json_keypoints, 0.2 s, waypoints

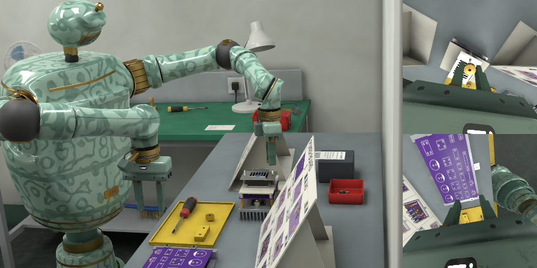R 421 -141 174, -1 -1 -100, -95 -32 1, 42. L 516 292 162, -2 0 -100, 61 -79 -1, 25. Base. Camera 1336 -1172 754, -56 78 -29, 82 56 -8
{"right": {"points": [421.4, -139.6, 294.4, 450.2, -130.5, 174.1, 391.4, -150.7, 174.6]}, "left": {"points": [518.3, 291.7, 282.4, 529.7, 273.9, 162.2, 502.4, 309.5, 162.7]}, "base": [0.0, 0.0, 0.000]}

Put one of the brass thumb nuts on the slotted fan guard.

{"right": {"points": [420.2, -139.5, 293.8, 449.6, -130.8, 173.7, 390.7, -150.9, 173.9]}, "left": {"points": [519.4, 292.3, 270.4, 523.8, 284.9, 150.3, 511.6, 300.8, 150.6]}, "base": [0.0, 0.8, 0.000]}
